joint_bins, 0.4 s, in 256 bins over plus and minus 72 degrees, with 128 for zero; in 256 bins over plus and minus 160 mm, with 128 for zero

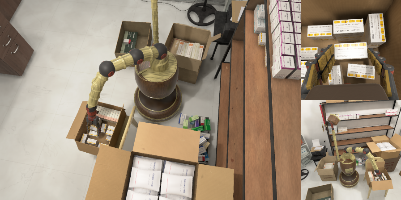R joints 135 64 3 83 -106 -20 70, -453 -610 534, -4 -50 -86, -100 7 0, 80. Torso joints 36. Base. Camera 212 -1007 2323, -12 39 -91, 98 18 -5

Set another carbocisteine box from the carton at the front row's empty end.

131 117 133 135 152 119 114 147 128 128 128 128
